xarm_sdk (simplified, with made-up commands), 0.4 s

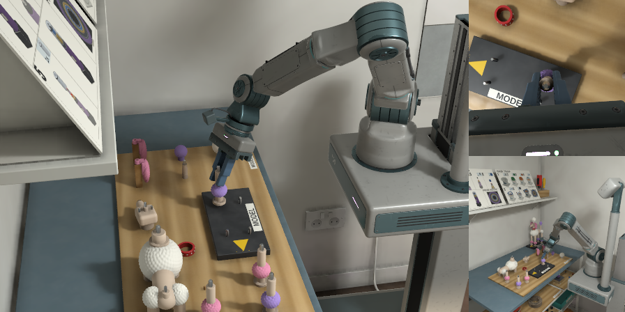R 500 83 108, 38 18 -91, 43 -90 0, 17. Camera 680 1471 1037, -13 -84 -53, -99 15 0
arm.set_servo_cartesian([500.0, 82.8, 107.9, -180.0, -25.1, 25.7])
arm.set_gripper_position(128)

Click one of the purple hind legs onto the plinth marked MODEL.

arm.set_servo_cartesian([500.6, 83.1, 89.6, -180.0, -25.1, 25.6])
arm.set_gripper_position(0)
